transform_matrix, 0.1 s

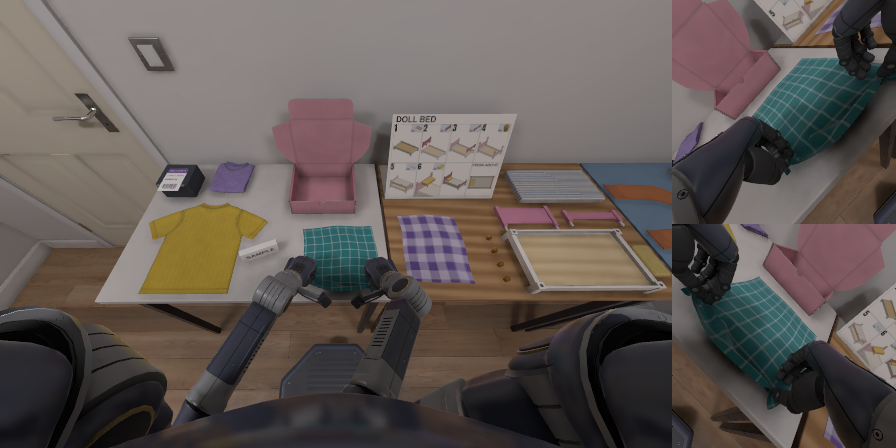R 355 -110 796, 2 0 -100, 97 25 2, 10, tips 15 34 125, 21 59 125, 4 60 125, -12 60 122, -28 61 109. L 360 84 795, 3 -1 -100, -96 26 -3, 0, tips 16 -51 119, 23 -56 125, 4 -53 123, -12 -53 122, -27 -54 109. Base. Head 0 56. Camera 101 1 1486, 56 0 -83, 0 -100 0
right matrix: -0.246 0.969 0.019 0.355 0.969 0.246 0.002 -0.110 -0.002 0.019 -1.000 0.796; gripper: 0.010; thumb: 0.015 0.034 0.125; index: 0.021 0.059 0.125; middle: 0.004 0.060 0.125; ring: -0.012 0.060 0.122; little: -0.028 0.061 0.109
left matrix: -0.264 -0.964 0.030 0.360 -0.965 0.263 -0.008 0.084 0.000 -0.031 -1.000 0.795; gripper: 0.000; thumb: 0.016 -0.051 0.119; index: 0.023 -0.056 0.125; middle: 0.004 -0.053 0.123; ring: -0.012 -0.053 0.122; little: -0.027 -0.054 0.109
base: 0.000 0.000 0.000
head: 0.000 0.978

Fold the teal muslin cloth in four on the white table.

right matrix: -0.246 0.969 0.019 0.355 0.969 0.246 0.003 -0.110 -0.002 0.019 -1.000 0.795; gripper: 0.011
left matrix: -0.265 -0.964 0.020 0.358 -0.964 0.265 -0.003 0.084 -0.003 -0.020 -1.000 0.789; thumb: 0.019 -0.073 0.107; index: 0.019 -0.037 0.116; middle: 0.005 -0.047 0.121; ring: -0.012 -0.051 0.122; little: -0.027 -0.053 0.109
